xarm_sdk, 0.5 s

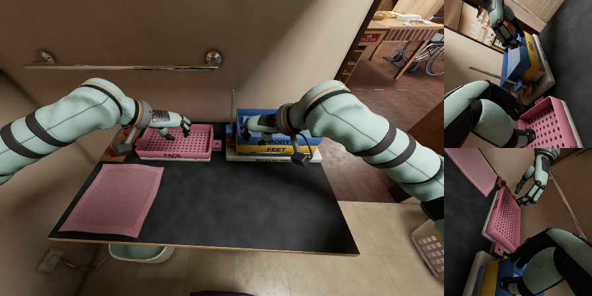R 547 -62 149, 31 0 -95, 40 91 13, 24, tips 13 21 105, 18 57 105, 4 58 105. L 561 152 144, 31 -1 -95, -40 91 -14, 24, tips 13 -21 104, 18 -58 105, 3 -58 105. Base. Head 3 32. Camera 232 5 470, 66 5 -75, 5 -100 -1
right.set_servo_cartesian([546.9, -61.6, 148.6, 172.4, 16.3, 153.8])
right.set_gripper_position(249)
right.move_thumb(12.7, 21.3, 104.5)
right.move_index(17.5, 57.3, 105.3)
right.move_middle(3.5, 57.6, 105.4)
left.set_servo_cartesian([560.8, 152.1, 143.8, -171.7, 16.2, -153.7])
left.set_gripper_position(249)
left.move_thumb(12.6, -21.4, 104.1)
left.move_index(17.9, -57.6, 105.2)
left.move_middle(3.1, -57.6, 105.0)
base.move(0.0, 0.0, 0.0)
head.move(3.1, 32.0)

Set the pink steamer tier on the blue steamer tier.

right.set_servo_cartesian([554.6, 7.9, 125.9, 176.6, 17.7, 168.6])
right.move_thumb(12.6, 21.4, 104.5)
right.move_index(17.5, 57.4, 105.3)
right.move_middle(3.6, 57.7, 105.4)
left.set_servo_cartesian([574.3, 234.6, 116.7, -176.7, 17.7, -169.0])
left.set_gripper_position(256)
left.move_thumb(12.7, -21.2, 104.1)
left.move_index(17.9, -57.7, 105.1)
left.move_middle(3.0, -58.2, 104.9)
base.move(0.0, -0.1, 0.0)
head.move(3.1, 31.9)
